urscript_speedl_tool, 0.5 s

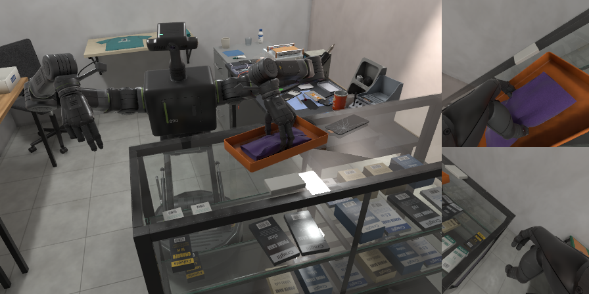R -374 472 793, 10 99 3, 42 -1 -91, 41, tips 15 19 124, 23 74 125, 6 75 125, -10 41 66, -21 39 60. L 152 563 906, 0 100 0, -49 0 87, 72, tips 15 -4 125, 24 -90 125, 7 -90 125, -10 -43 56, -22 -42 51. Base. Camera 586, -3 54 84, 100 5 0

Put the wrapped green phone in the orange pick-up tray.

speedl(in_tool([0.000, 0.000, 0.000, 0.00, 0.00, 0.00]), a=5) # right
rq_move(146) # right
set_thumb([0.000, 0.000, 0.000]) # right
set_index([0.000, 0.000, 0.000]) # right
set_middle([0.000, 0.000, 0.000]) # right
set_ring([0.000, 0.000, 0.000]) # right
set_little([0.000, 0.000, 0.000]) # right
speedl(in_tool([0.001, 0.000, 0.004, 0.00, 0.00, 0.00]), a=5) # left
rq_move(103) # left
set_thumb([-0.004, 0.072, 0.021]) # left
set_index([0.003, -0.043, 0.008]) # left
set_middle([0.000, -0.043, 0.008]) # left
set_ring([0.000, 0.004, 0.009]) # left
set_little([0.000, 0.003, 0.006]) # left
set_base([0.000, 0.000, 0.000])
